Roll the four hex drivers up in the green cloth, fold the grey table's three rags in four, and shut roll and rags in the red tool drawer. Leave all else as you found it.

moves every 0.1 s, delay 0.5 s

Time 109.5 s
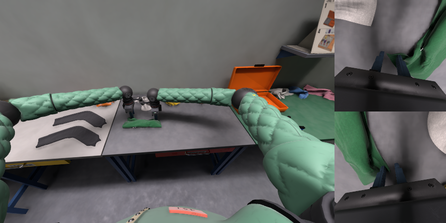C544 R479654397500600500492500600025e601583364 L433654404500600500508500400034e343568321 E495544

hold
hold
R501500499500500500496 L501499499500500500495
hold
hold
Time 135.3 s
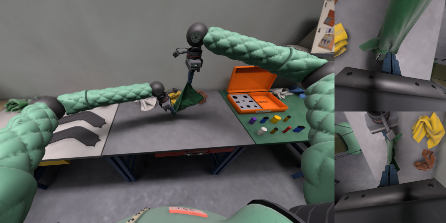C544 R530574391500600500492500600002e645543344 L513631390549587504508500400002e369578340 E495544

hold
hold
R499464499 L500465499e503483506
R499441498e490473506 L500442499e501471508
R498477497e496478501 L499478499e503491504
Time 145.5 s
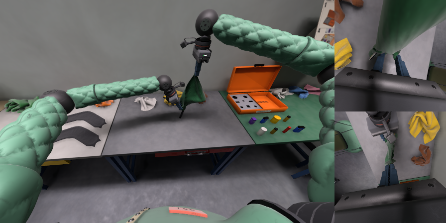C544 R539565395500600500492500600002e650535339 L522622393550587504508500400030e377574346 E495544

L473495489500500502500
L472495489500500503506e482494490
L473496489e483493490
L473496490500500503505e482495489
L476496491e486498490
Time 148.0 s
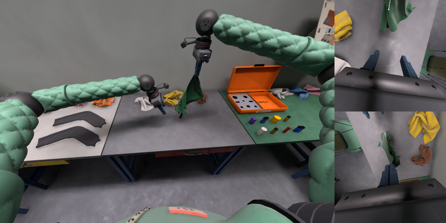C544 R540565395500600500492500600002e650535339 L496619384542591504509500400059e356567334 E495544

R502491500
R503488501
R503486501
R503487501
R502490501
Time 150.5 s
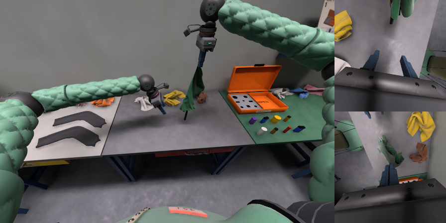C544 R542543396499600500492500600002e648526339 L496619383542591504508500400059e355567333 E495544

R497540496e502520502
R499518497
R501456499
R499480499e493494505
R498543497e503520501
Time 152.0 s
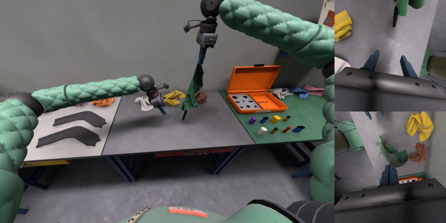C544 R542551396500600500492500600002e650529339 L496619384542591504509500400059e356567334 E495544

Re497502503
R498497497
hold
hold
hold
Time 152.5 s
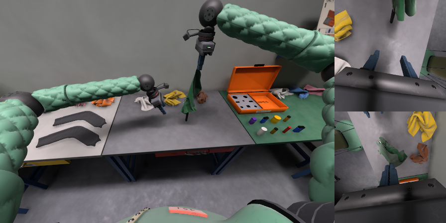C544 R542558396500600500492500600002e650532338 L496619384542591504509500400059e356567334 E495544

hold
hold
hold
hold
hold
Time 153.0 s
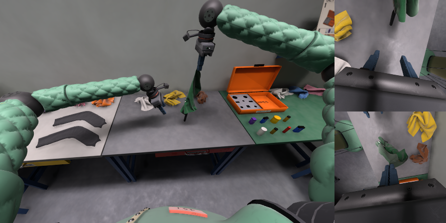C544 R542558396500600500492500600002e651532339 L496619384542591504509500400059e356567334 E495544

hold
hold
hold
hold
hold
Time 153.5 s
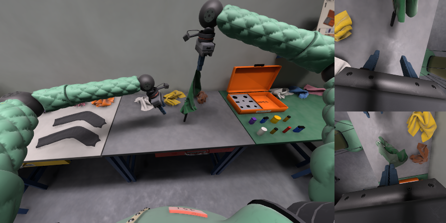C544 R542558396500600500492500600002e651532339 L496619383542591504509500400059e356567334 E495544

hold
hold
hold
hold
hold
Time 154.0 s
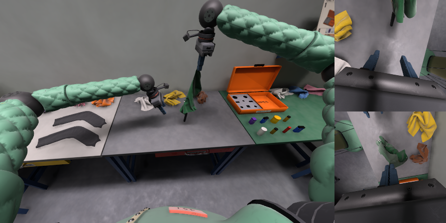C544 R542558396500600500492500600002e651532338 L496619383542591504509500400059e356567334 E495544

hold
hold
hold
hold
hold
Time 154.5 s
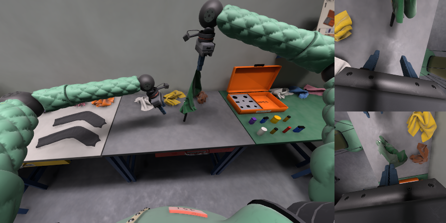C544 R542558396500600500492500600002e651532338 L496619383542591504509500400059e356567334 E495544

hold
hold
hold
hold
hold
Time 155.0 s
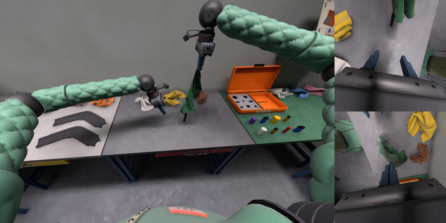C544 R542558396500600500492500600002e651532338 L496619384542591504509500400059e356567334 E495544

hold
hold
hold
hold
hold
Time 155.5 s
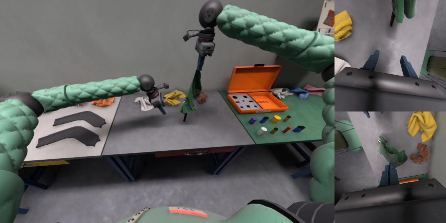C544 R542558396500600500492500600002e651532338 L496619383542591504509500400059e356567334 E495544

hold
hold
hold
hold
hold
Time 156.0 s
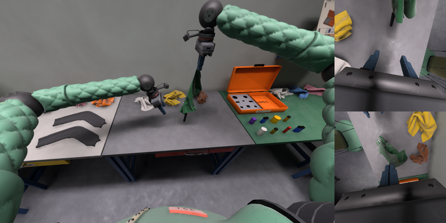C544 R542558396500600500492500600002e651532338 L496619384542591504509500400059e356567334 E495544

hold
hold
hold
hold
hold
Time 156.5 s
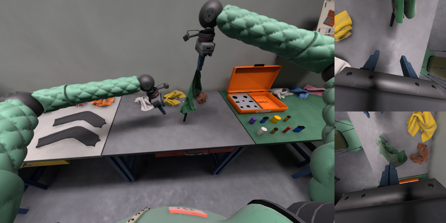C544 R542558396500600500492500600002e651532338 L496619384542591504509500400059e356567334 E495544

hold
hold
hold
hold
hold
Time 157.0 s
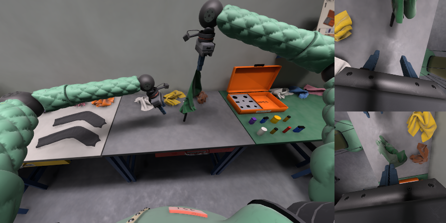C544 R542558396500600500492500600002e651532338 L496619383542591504509500400059e356567334 E495544

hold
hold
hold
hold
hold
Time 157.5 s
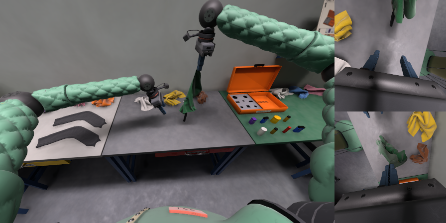C544 R542558396500600500492500600002e651532338 L496619383542591504509500400059e356567334 E495544

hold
R499497499 L501499499500500499500
R499496499 L503500500500500497500
R499493498 L506501500501500493500
R499491498 L508501501501500490500
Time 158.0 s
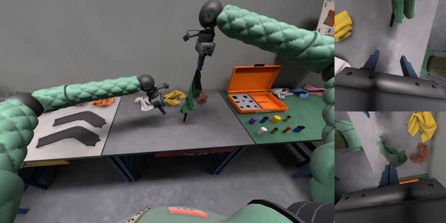C544 R542558396500600500492500600002e651532338 L496619383542591504509500400059e356567334 E495544

R498489498 L511501501501500487500
R499488499 L513502502501500485500
R499487499 L514503502502500484500
R499487499 L514502502502500484500
R499487499e494493504 L514503502502500484500e501527491
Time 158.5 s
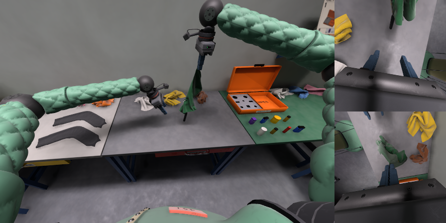C544 R542557396499600500492500600002e650532339 L498620384549587504508500400059e355571332 E495544

R499487498e495489502 L513502502501500485500
R499487498e496487501 L513502501501500485500
R499488498e494487502 L513502501502500484500
R499487499 L513501502502500484500
R498488499 L513502501501500484500
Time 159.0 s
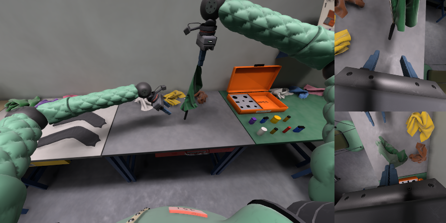C544 R542551396500600500492500600002e650529339 L506622386571571506508500400059e353584327 E495544

R499487499 L513500502501500484500
R499487499 L513501502501500484500
R499488498 L511501502502499486500
R499490498 L509501501502499488500
R499492498 L506500500501500491500
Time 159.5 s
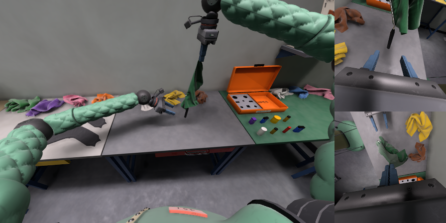C544 R542546396499600500492500600002e650523338 L513623387587549507508500400059e355598322 E495544

R499494499 L504499499500500494500
hold
L500498499
hold
hold
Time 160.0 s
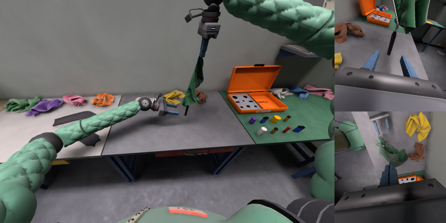C544 R542541396499600500492500600002e649521338 L518624388596529508508500400059e360615315 E495544

hold
hold
L500498498
hold
hold
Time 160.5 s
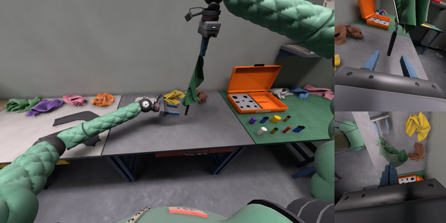C544 R542541396500600500492500600002e649521338 L519624388596526508508500400059e361617315 E495544

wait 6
L501499499
L504499499500500499496e506502504
L509499499e510502507
L513499500501500500491e513504508
L517500500e516505510
L518501500500500500495
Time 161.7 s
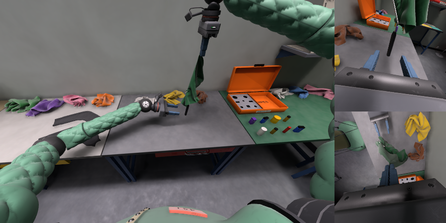C544 R542541396500600500492500600002e649521338 L519624388596526508508500400059e361617315 E495544

L519500500
L519500500500500500497
L517500499
L515500499
L511499499
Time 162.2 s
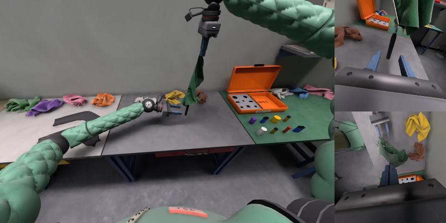C544 R542541396500600500492500600002e649521338 L525625389596526508508500400045e365617319 E495544

L506499499
L502498499
L500498499
hold
L499498499500500500460
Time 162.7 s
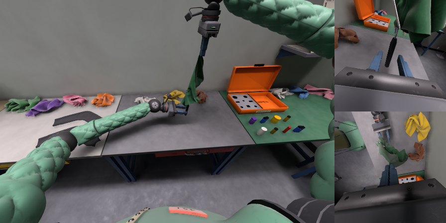C544 R542541396500600500492500600002e648521338 L534626389596526508508500400042e372618323 E495544

L500498499500500500460
L500498499500500500460
L499499499500500500460
L499498499
hold
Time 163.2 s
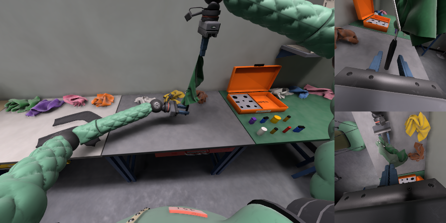C544 R542541396500600500492500600002e648521338 L535626389596526508508500400042e372618323 E495544

hold
hold
hold
hold
hold
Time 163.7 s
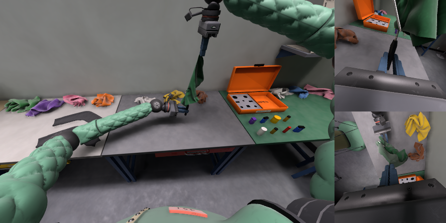C544 R542541396500600500492500600002e648521338 L535626389596526508508500400014e372618323 E495544

hold
hold
hold
L499499499
R499496498 L499500499
